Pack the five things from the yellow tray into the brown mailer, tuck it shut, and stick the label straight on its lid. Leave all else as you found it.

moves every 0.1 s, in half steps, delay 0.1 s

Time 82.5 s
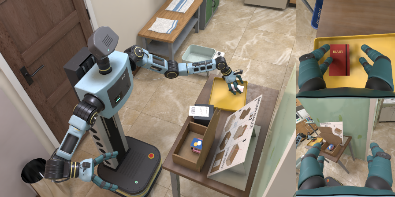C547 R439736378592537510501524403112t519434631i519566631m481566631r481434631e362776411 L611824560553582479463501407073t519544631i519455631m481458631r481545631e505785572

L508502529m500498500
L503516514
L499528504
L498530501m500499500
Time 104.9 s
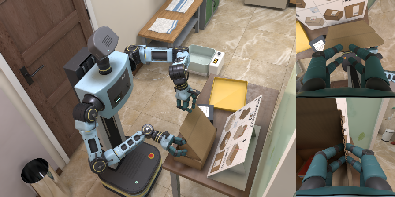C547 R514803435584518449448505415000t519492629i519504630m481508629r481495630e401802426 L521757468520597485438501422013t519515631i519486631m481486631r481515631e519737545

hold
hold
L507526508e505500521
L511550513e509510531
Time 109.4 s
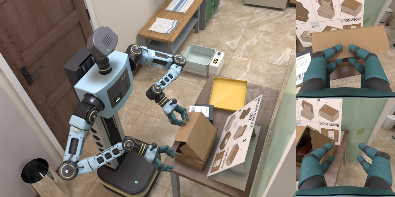C547 R497791415587542475473498404060t518462631i519538631m481538631r481462631e377779405 L516788472566554448438500422013t518515632i519486631m481485631r481515631e515771568

R623424506509472539500 Li500495502
R629440531509472539500
R635458553507470538500
R632480571507470538500
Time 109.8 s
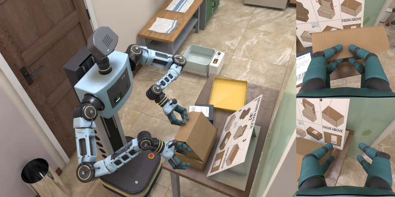C547 R515779412578561489487499401060t518462631i519538631m481538631r481462631e404776400 L516788472566554448438500422014t518515632i519485631m481486631r481515631e515771568

R626504583506472536500 Lm500500499
R616528589506474536500
R604552593506474536500
R590570594505476534500
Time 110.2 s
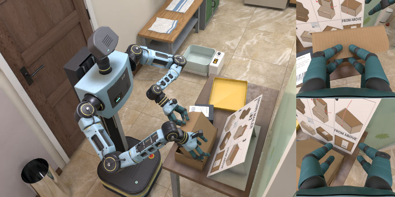C547 R536779423564576503503502400060t518462631i519538631m481538631r481462631e433770409 L516788472566554448438500422014t518515632i519485631m481486631r481515631e515771567

R574584593503476533500
R550586582503480527500 Lm500499501
R519580567501486521500
R500560549500492513500
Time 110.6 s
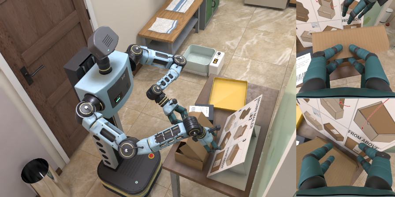C547 R550792439546587515516508402060t518462631i519538631m481538631r481462631e451765425 L516788472566554448438500422013t518515632i519486631m481486631r481515631e515771567

R493538530
hold
hold
hold
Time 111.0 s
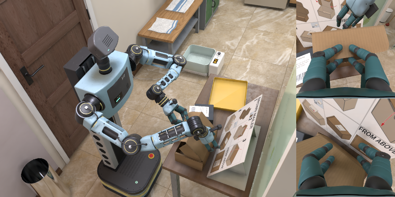C547 R549798443542589516518509402060t518462631i519538631m481538631r481462631e452766426 L516788472566554448438500422014t518515632i519485631m481485631r481515631e515771568

R498502501
L503506501499500498500i500496501
R498502501 L503520501492498490500e489522510
R498504501 L502536499485498480500e475546519
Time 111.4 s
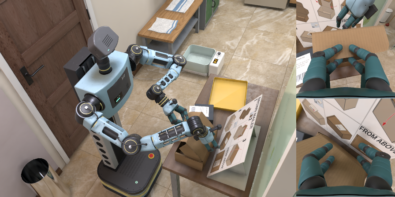C547 R549798444542589516518509402060t518462631i519538631m481538631r481462631e452766426 L516789472566553447438500422014t518515632i519485631m481485631r481515631e515771568

R498506501 L502548499480498473500e463560528
R498508501 L500552500480500473500e457564530
R494508502 L498552501488500485500m500501500e460554525
R492508503 L500550500500500500500e465546516
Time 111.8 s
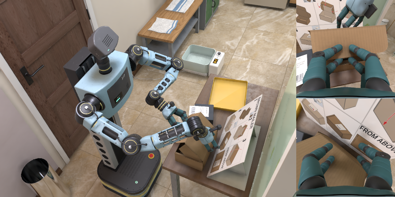C547 R549799444542589516518509402060t518462631i519538631m481538631r481462631e452767426 L516795472573538443438500421014t518515632i519485631m481485631r481515631e510779571

R492508503 L502544499512500515500e470536506
R492508503 L504538499521500524500i500497501e477530495
R491508505 L504528499526500531500i500498501e480524486
R491508505 L502522499526500533500e482524479
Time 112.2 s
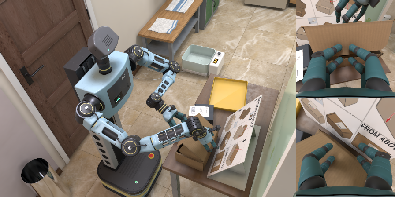C547 R548800444542589516518508402060t518462631i519538631m481538631r481463631e451768426 L516802472568550447438500421015t518515632i519484631m481486631r481515631e504786572

R489512506 L498524501524500532500e478526480
R487516506 L493532505520500527500i500498501e475530483
R486522507r500498500e488510489 L487542506515500518500i500498501e475526494
R484526508 L482546510
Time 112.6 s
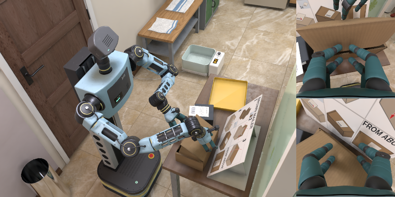C547 R547801445543589516518509402060t518462631i519538631m481538631r481464631e450769425 L515806473560565453438500421014t518515632i519485631m481486631r481515631e501789570

R485524505r500497500 L486538507504500505500
Li500499501
R494510502r500496500
Rr500496501
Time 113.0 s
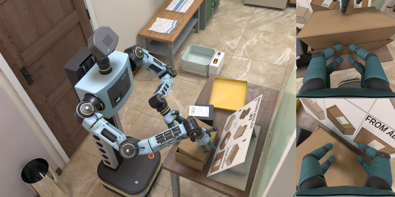C547 R545804446543589516518509402060t518462631i519538631m481538631r481464631e448771424 L513812474557568455438500421015t518515632i519484632m481486631r481515631e498792571

Rr500495501
Li500501500
R494506502496498495500 L491498505
R491510505490498484500r500494501 L481494511
R487512506485500476500 L479480514i500501499
R487512506484500472500 L490458508503502501500
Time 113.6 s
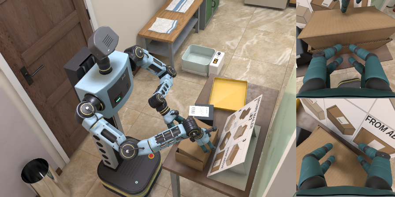C547 R545804446545588515518507402060t518462631i519538631m481538631r481463631e447772423 L512811474557568455438500421014t518515632i519485632m481486631r481515631e498792571

R488512508485500474500 L511436501503504503500
R490510508485498476500r500495500 L527422493503506503500e533472472
R491508505489498481500 L543428483503506503500e534468469
L557452474e528472471
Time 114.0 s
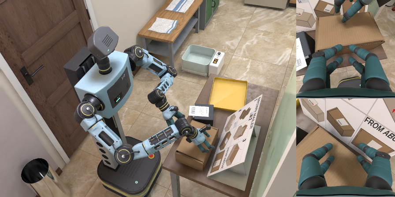C547 R543805446558581508518496402060t518462631i519538631m481538631r481462632e440777420 L513802475556570455437500422014t518515632i519485631m481486631r481515631e500791569

L565484469e520480478
Rr500496500 L567514466
L554534473500500500500
L536548481
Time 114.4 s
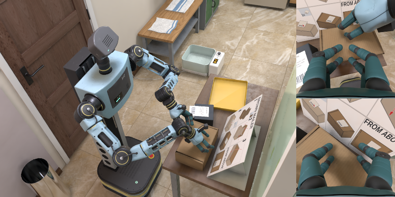C547 R543805447562578506519493402060t518462631i519538631m481538631r481461631e438779419 L523798470554571455436500423014t518515632i519485631m481486631r481515631e504787565

L518550492
L506546498
Rr500497500 L500534500
hold
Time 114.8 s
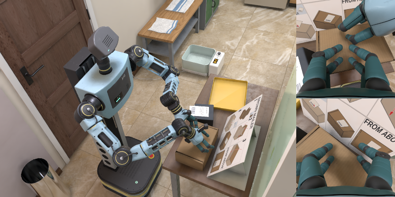C547 R543805447562578506519493402060t518462631i519538631m481538631r481461631e438779419 L527805468554571455436500423014t518515632i519485631m481486631r481515631e503788565

Rr500500499
Rr500502500
Rr500503500 Lm500499500
Lr500499499
Rt500506500i500494500m500494500r500506500 L498500501t500505499i500495500m500494500r500505499
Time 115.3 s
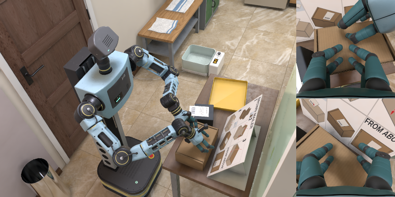C547 R543806447562578506519492402060t518462631i519538631m481538631r481461631e438779419 L527807468554571455436500424014t518515632i519485631m481486631r481515631e502789566

R498498501t500512500i500488500m500488500r500512500 L499480503501500497500t500506499i500494500m500491500r500507499
R499496503t500512500i500488500m500488500r500512500 L498458505506502494500m500490500r500506500e516482490
R498494501t500512500i500488500m500488500r500512500 L497444510511504490500i500497500m500496500e523474486
R498492501t500512500i500488500m500488500r500512500 L495446517518506483500
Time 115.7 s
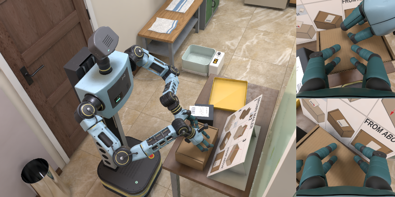C547 R543805447562579506519492402038t518473631i519528631m481528631r481471631e438779419 L527803468555570455435503424024t518521631i519480631m481478631r481520631e503788565

R498492501t500511500i500488500m500488500r500512500 L493458523524508477500m500502500
R498494501t500505500i500495500m500495500r500505500 L491470529529510473500
R498494501t500503500i500495500m500495500r500506500 L488482534532510470500
R498494501t500503499i500496499m500495499r500505499 L485492537534510469500
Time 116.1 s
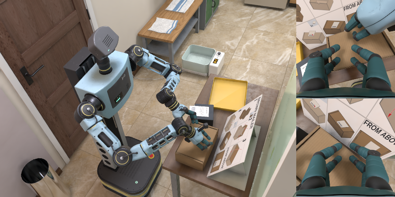C547 R543804447562579506519492402016t518484631i519517631m481517631r481482631e439778419 L527796472562568462433521429026t518521631i519479631m481479631r481521631e507784563

R498492501t500509496i500488495m500487495r500513495 L483500538534510469500
R498492501t500503499i500496499m500496499r500504499 L482508540534510469500e510484505
R498494501t500498501i500501501m500502501r500499501 L481516538534510469500e511486507
R498494501 L481520536533510467500
